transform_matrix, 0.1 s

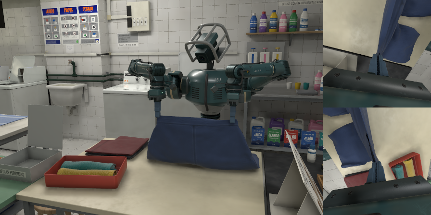R 536 -165 1077, 7 1 -100, 100 -1 7, 2. L 536 177 1073, 8 0 -100, -100 0 -8, 3. Base. Camera 1763 251 1397, -93 -30 -22, -30 95 -2
right matrix: 0.010 0.997 0.070 0.536 1.000 -0.010 0.012 -0.165 0.012 0.070 -0.997 1.077; gripper: 0.002
left matrix: 0.001 -0.997 0.082 0.536 -1.000 -0.001 -0.002 0.177 0.002 -0.082 -0.997 1.073; gripper: 0.003
base: 0.000 0.000 0.000

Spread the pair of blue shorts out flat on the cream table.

right matrix: 0.012 0.998 0.065 0.540 1.000 -0.012 0.009 -0.167 0.010 0.065 -0.998 1.076; gripper: 0.001
left matrix: 0.004 -0.997 0.076 0.539 -1.000 -0.003 0.001 0.178 0.000 -0.076 -0.997 1.071; gripper: 0.000
base: 0.037 0.001 -0.002
